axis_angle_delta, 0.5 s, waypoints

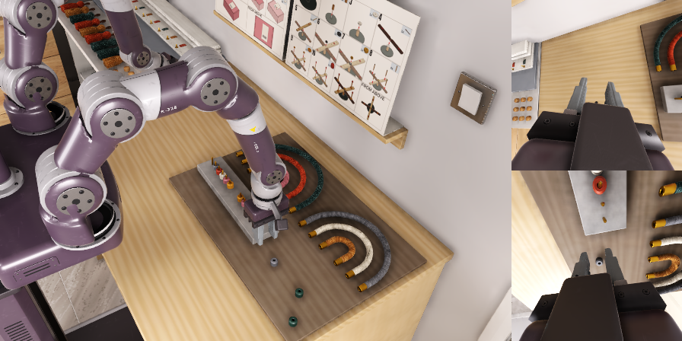R 438 -227 75, 0 1 -100, 100 1 0, 31. L 483 299 203, 67 18 -72, -18 -90 -39, 36. Base. Camera 36 -864 973, 37 64 -67, 86 -51 0

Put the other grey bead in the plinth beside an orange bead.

right position: -0.4 -4.4 -2.0; rotation: -0.80 -0.60 0.04 0.6
left position: 0.0 0.0 0.0
base: 0.0 0.0 0.0
